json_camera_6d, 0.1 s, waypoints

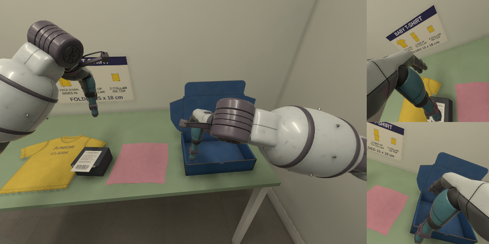R 33 60 572, -25 67 70, 4 -72 70, 119, tips 21 -14 152, 30 130 154, 6 130 155. L -345 -71 609, 0 82 57, 47 51 -72, 119, tips 22 14 152, 30 -130 154, 6 -130 154. Base. Head -5 35. Camera 1380, 0 -82 -57
{"right": {"position": [0.033, 0.060, 0.572], "rotation": [-0.967, -0.202, -0.155, 0.038, -0.716, 0.697], "gripper": 0.119, "thumb": [0.021, -0.014, 0.152], "index": [0.030, 0.130, 0.154], "middle": [0.006, 0.130, 0.155]}, "left": {"position": [-0.345, -0.071, 0.609], "rotation": [0.884, -0.264, 0.387, 0.468, 0.506, -0.724], "gripper": 0.119, "thumb": [0.022, 0.014, 0.152], "index": [0.030, -0.130, 0.154], "middle": [0.006, -0.130, 0.154]}, "base": [0.000, 0.000, 0.000], "head": [-0.088, 0.609]}

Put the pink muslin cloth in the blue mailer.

{"right": {"position": [-0.002, 0.060, 0.549], "rotation": [-0.987, -0.063, -0.149, -0.063, -0.700, 0.712], "gripper": 0.119, "thumb": [0.021, -0.014, 0.152], "index": [0.030, 0.130, 0.154], "middle": [0.006, 0.130, 0.155]}, "left": {"position": [-0.344, -0.071, 0.609], "rotation": [0.884, -0.264, 0.386, 0.468, 0.506, -0.724], "gripper": 0.119, "thumb": [0.022, 0.014, 0.152], "index": [0.030, -0.130, 0.154], "middle": [0.006, -0.130, 0.154]}, "base": [0.000, 0.001, 0.000], "head": [-0.095, 0.611]}
